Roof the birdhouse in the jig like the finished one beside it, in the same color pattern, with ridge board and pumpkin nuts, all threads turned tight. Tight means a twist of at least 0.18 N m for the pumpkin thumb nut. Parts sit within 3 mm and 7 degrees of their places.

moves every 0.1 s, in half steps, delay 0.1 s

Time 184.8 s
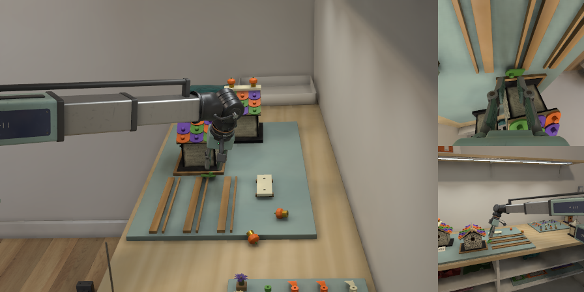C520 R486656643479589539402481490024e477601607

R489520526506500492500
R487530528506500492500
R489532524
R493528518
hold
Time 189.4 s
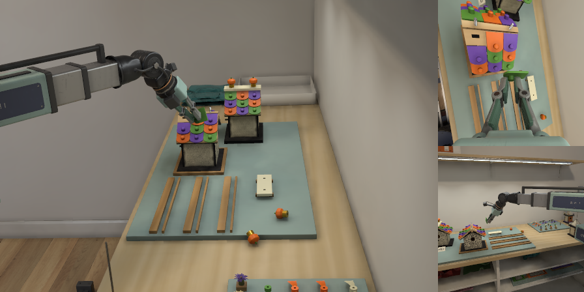C520 R473619648549578540587453485011e427575608

R478486547460446451500
R476492545458448451500
R474496543458448453500
R475504539454450454500
R475508535454450454500
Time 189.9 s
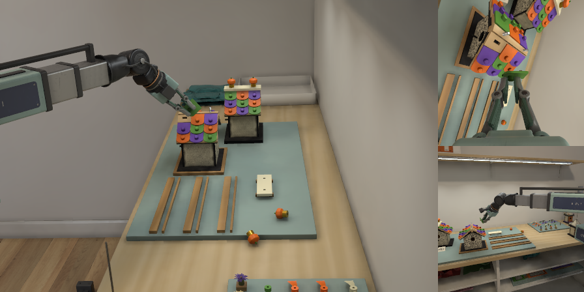C520 R469616657559571539563430532011e419576616

R479510527452452452500
R481512523450452454500
R485514519450456456500
R489516518452460458500
R493518516459466461500
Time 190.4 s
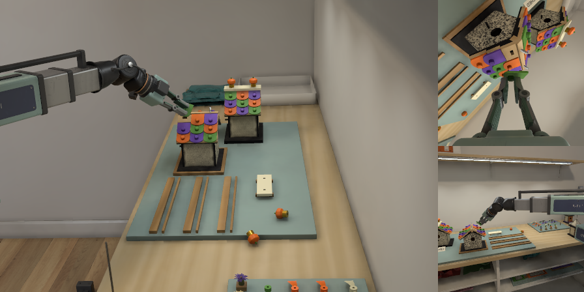C520 R464618662568563538522433571011e411582621

R495520516465472469500
R495526518475480479500
R499526518
R498520512
hold
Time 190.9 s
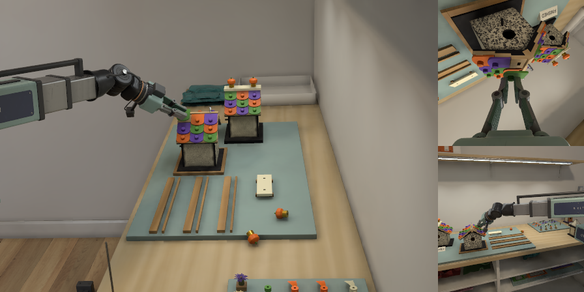C520 R463623666573557537495450586011e407588624

hold
R500500500
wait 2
R500502502496500500500
R500504504492500500500
R502506506492500500500
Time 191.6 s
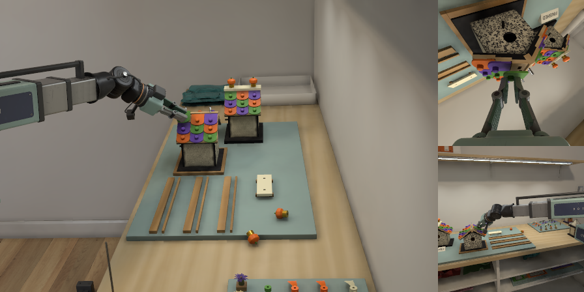C520 R463624667573557537495450587011e407589625

R502508506
R502510506
R500510506
R500510506
R500510506
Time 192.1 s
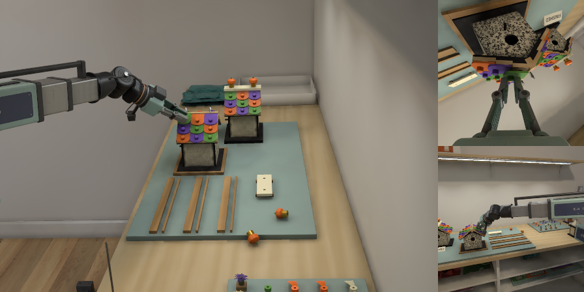C520 R464626668573558535495454588011e408590627

R500508504
hold
hold
R500502502498498500510
R500502502498498500506
hold
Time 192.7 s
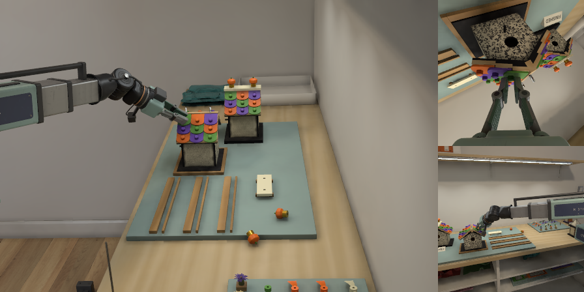C520 R464627668573558535495453588011e408591628

hold
R498498498
R490490494
R477480485502502502500
R473468465506508512500
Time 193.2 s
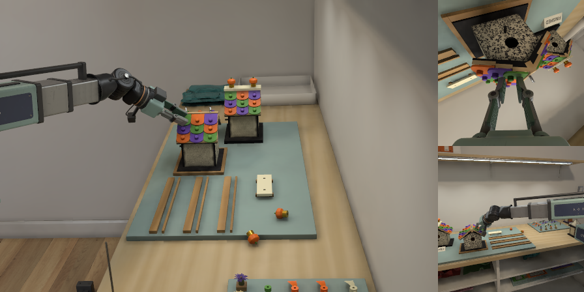C520 R463627668573559535494454589017e408591628

R478462445511518524540
R515476429517528539500
R555496426520538549500
R590518429522546555500
R606528436522550557500
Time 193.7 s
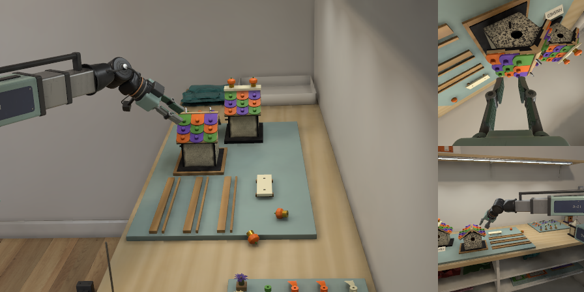C520 R463622658566568531514448584039e410582620

R612534440520554555500
R612538442516556555500
R614540444512558554500
R612542446510560552500
R612544446506562550500
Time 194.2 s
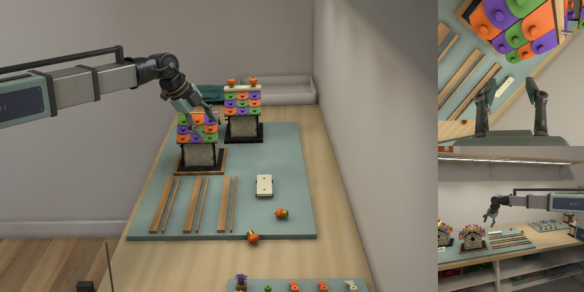C520 R485629646545587521563453562057e441579617

R610546448502564548500
R610550448500564546500
R608556450496566544500
R600562452494564542500
R589566459489560538500
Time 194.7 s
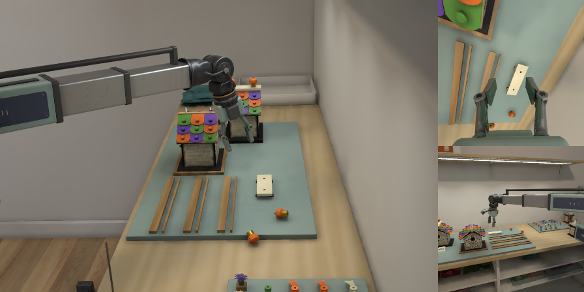C520 R507638635520598509594479525057e475582616

R569570468491548528500
R549570476491536520500
R527562485494522512500
R514546494
R504528498
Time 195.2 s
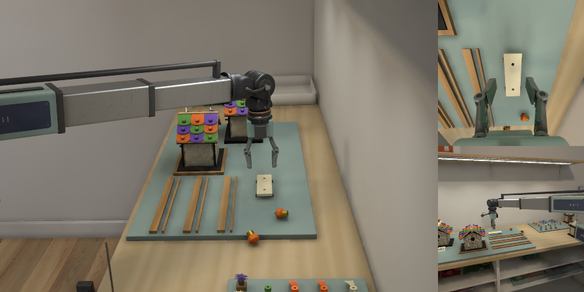C520 R521652629501600500600499494057e499593616

hold
hold
hold
hold
R500506492
R501514482
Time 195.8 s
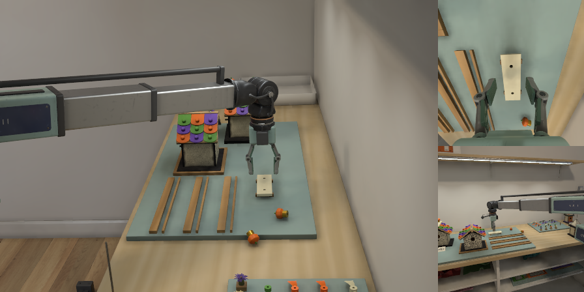C520 R521656628500600499600500492057e500596616

R501530478
R501540480502498502500
R502542486
R502534492
R500520498500500500500
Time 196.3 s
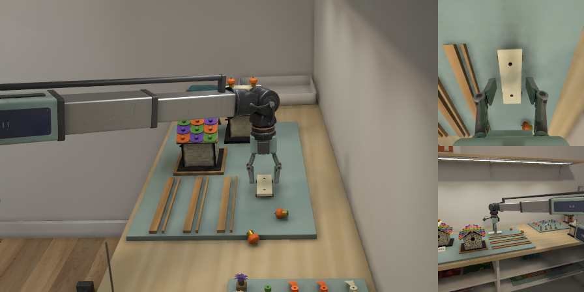C520 R522662625499600500600501493057e500601613

R500510500
hold
hold
R500500500500500500473
hold
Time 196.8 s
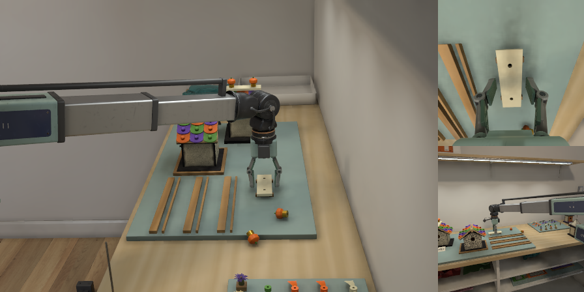C520 R522664625499600500600501493057e500603613

hold
hold
hold
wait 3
R500484500
R498464502500504500500
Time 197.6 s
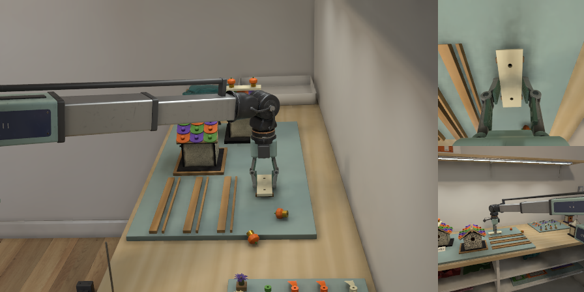C520 R522664625499600500600501493041e500603613

R492432510500516500500
R481406523500534500500
R464390543500554500500
R446386564500568500500
R433392580500576500500
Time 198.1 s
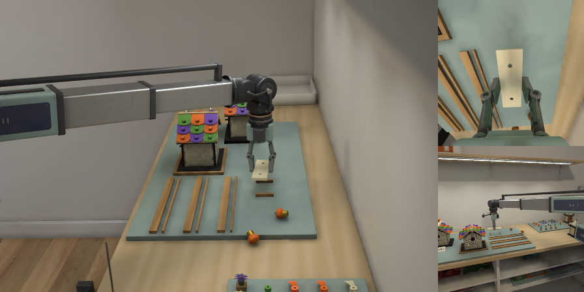C520 R519650628499600500597500477041e498591615

R423400591500580500500
R419406597500582500500
R416412601500582500500
R414418603500582500500
R412422605500582500500
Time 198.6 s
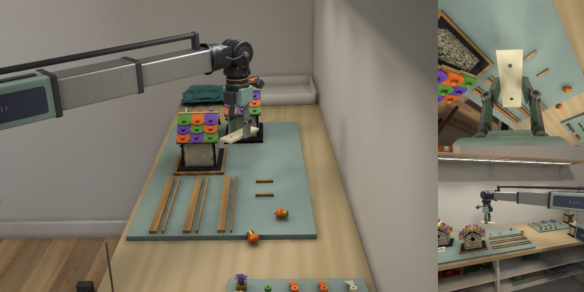C520 R504630645500600500571500430041e484573631

R410426607500582500500
R408430607500582500500
R410442607502580502500
R414458601502574502500
R429490585502558502500
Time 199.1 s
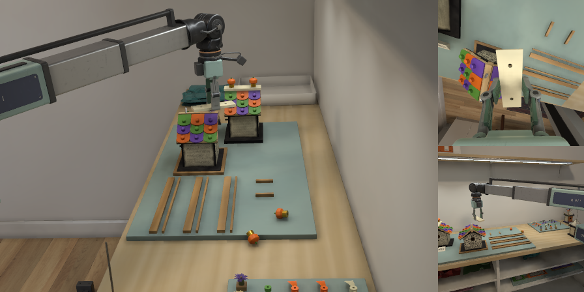C520 R486615667500600500522500402041e468560650

R446520564500542500500
R467536539500524500500
R485536519
R494524506
hold
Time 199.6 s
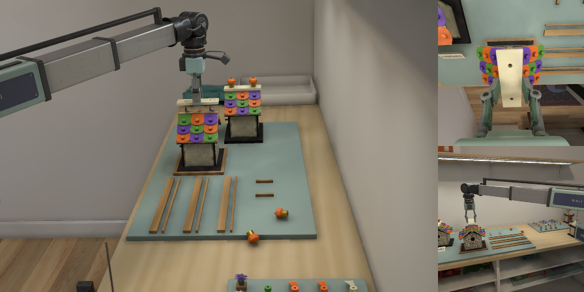C520 R476617679500600500493500400041e459562661

hold
R500502500
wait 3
R500502500
R500506500502502500500
R502508500
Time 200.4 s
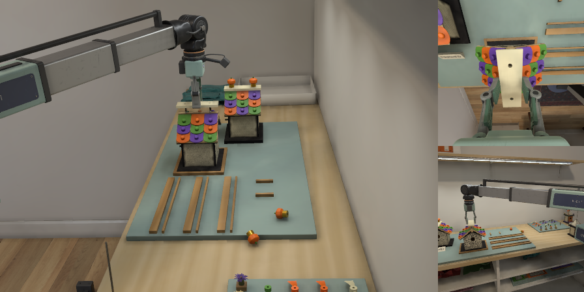C520 R475619680500600500493500400041e459563661

R502510498
R500512498500500500500
R500512500
R500514500
R500514500
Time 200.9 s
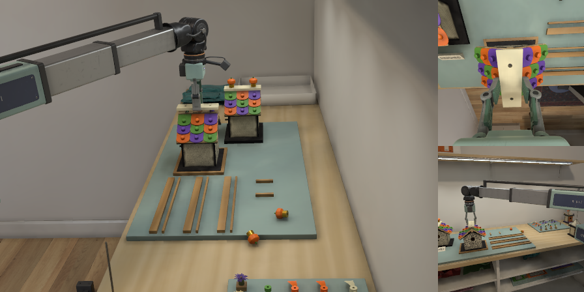C520 R476621679500600501492501400041e459565660

R500514500
R500512500
R500512500
R500510500
hold
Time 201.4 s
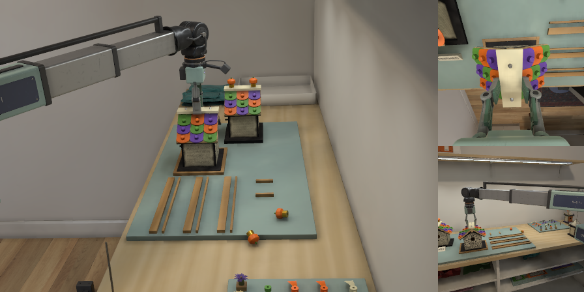C520 R476623679500600501492501400041e459568660

hold
R500502500500500500510
R500502500500500500507
hold
hold
R500498500
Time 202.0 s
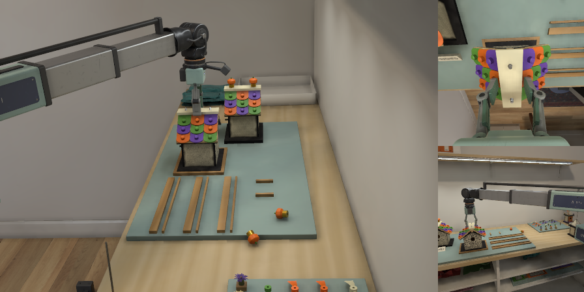C520 R476624679500600501492501400048e459568660

R500484500
R500464498
R505436484500500496500
R515420461500500492494
R531440421499498484500
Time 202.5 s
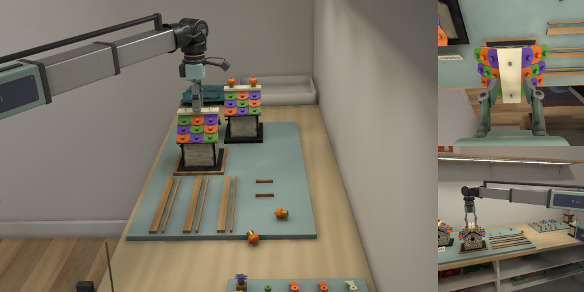C520 R476619679500600501492501400048e459564660

R544470384499498478500
R555508358497498472500
R557530350497498470500
R557544350497498470500
R557552352499498470500
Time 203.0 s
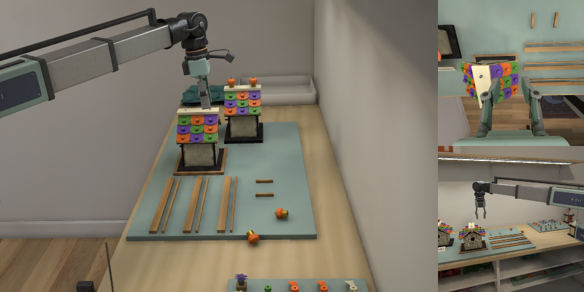C520 R484614657515599500494501400042e458560640

R557556352499498470500
R559558352499498468500
R557562354497498468500
R557562356497500468500
R557564358497500468500
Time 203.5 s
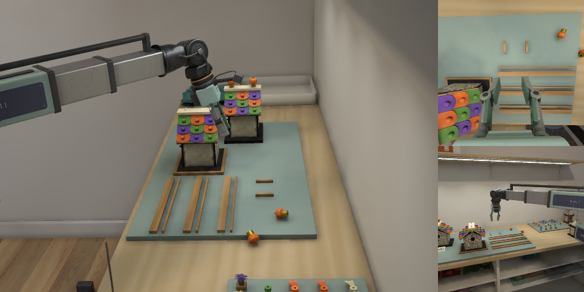C520 R496625627535594500495502400042e456573612

R559566358497498468500
R563568360497498468500
R563572364497498470500
R566574374497500472500
R566576388497500474500
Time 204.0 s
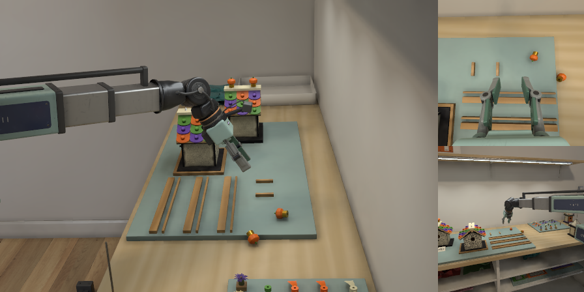C520 R508639599555584499497501400042e455589587

R563572414497500478500
R558566438
R547552464500500492500
R533538483500500496500
R520522493
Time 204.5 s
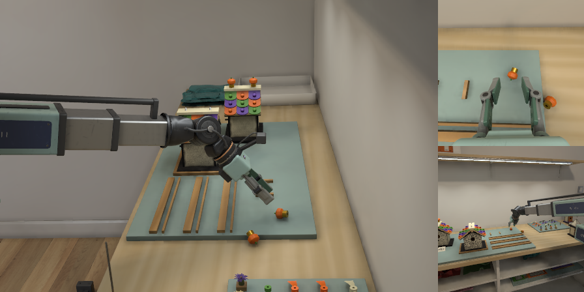C520 R521653581565576498497500400042e461605573

hold
hold
hold
hold
R500502502500506502500
R500506504500514502500
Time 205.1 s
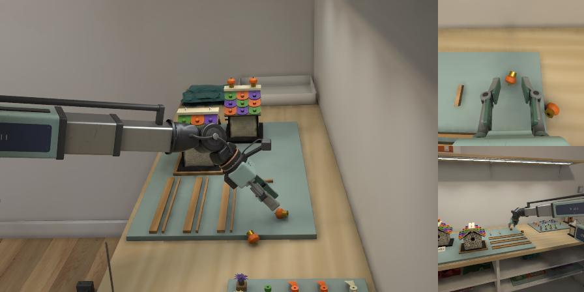C520 R523656581566575498497500400042e463608573

R500510506500528502500
R502514508500538500500
R504516508500544500500
R506520508500546498500
R512526502500540498500
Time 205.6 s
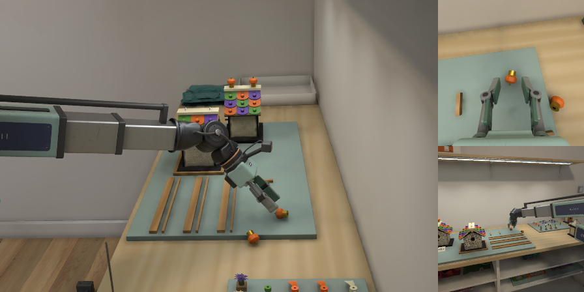C520 R523658582564575486479500402042e465609580

R518532499498532496500
R520530495498520498500
R520526493
R512516494500504500500
hold
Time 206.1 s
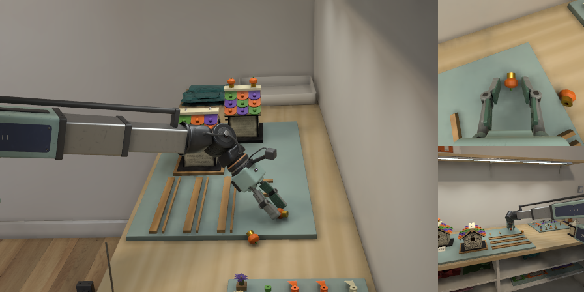C520 R527663582561574472459500409042e470615587

hold
hold
R500500500500500500477
hold
hold
hold
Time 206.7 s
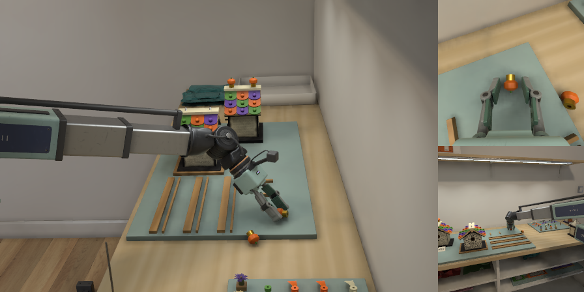C520 R527664581561574472458500409042e471616586

hold
hold
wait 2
R500484500500500500490
R500464504498498500500
R493434516486488506500
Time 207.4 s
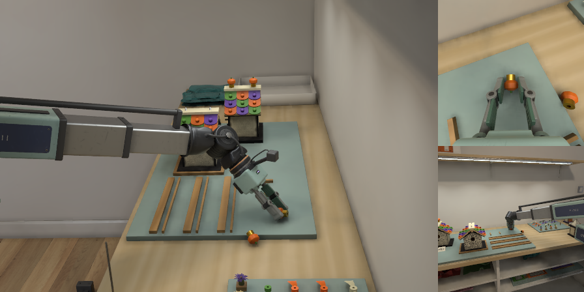C520 R527663581561574472458500409026e471615586

R485414533474478511500
R478408553461464517500
R470412569451456522500
R465422583443450526500
R461430591441448528500
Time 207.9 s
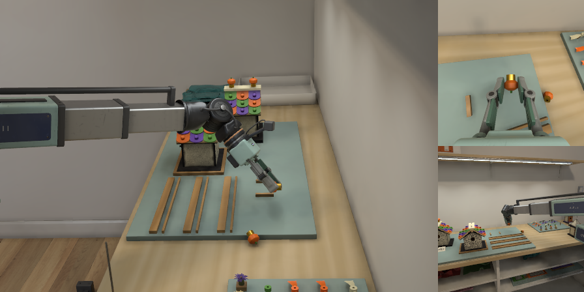C520 R524647590559574468479476405026e469602594

R457436594441448532500
R457440596443448532500
R457444598443450534500
R458448600443450534500
R456450602443450536500
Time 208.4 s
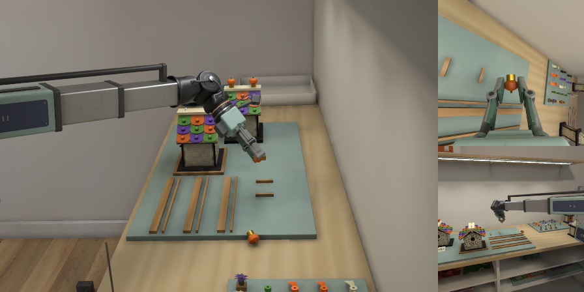C520 R515634609557571459520440423026e463592615

R456450602443450538500
R456450604443450538500
R456452604443450540500
R456456604445452542500
R454456604445452542500
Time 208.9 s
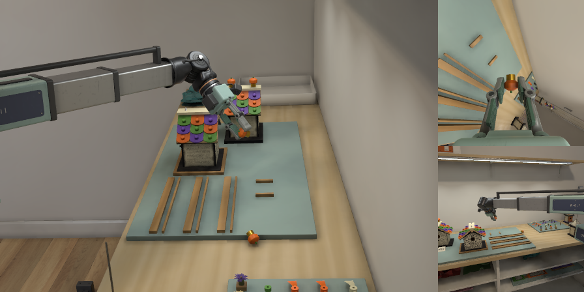C520 R506624630554568451559427465026e458585638

R456456604446452544500
R454458604446452544500
R454460604448454546500
R454462606448456548500
R454464606448456548500
